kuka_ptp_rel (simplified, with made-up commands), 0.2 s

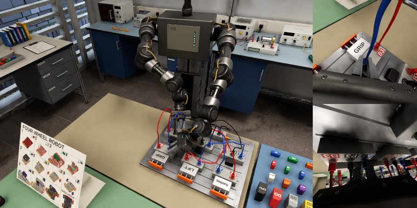R joints 83 -13 -116 68 -40 -36 -36, 622 146 71, 66 27 -70, -37 93 0, 12. L joints 77 10 -118 27 -17 45 -107, 758 125 70, 27 -67 -70, -93 -36 -1, 13. Torso joints 814. Base. Camera 1432 353 940, -72 -31 -62, -37 93 -4

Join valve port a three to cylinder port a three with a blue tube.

R: PTP_REL {A1 0.97, A2 0.57, A3 0.50, A4 2.51, A5 -0.52, A6 -1.62, A7 0.97}
R: GRIP(0.1)
L: PTP_REL {A1 4.11, A2 5.33, A3 11.03, A4 13.31, A5 -13.27, A6 -8.32, A7 -13.59}
L: GRIP(0.2)
